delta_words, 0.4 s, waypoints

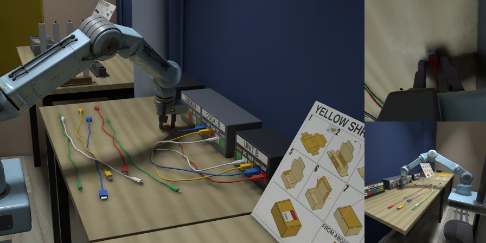R -63 594 1719, -6 97 25, 97 0 24, 29. Base. Camera 608, 0 32 95, 100 0 0

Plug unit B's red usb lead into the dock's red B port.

R down 2 tipaway 0 close 29 B500500500
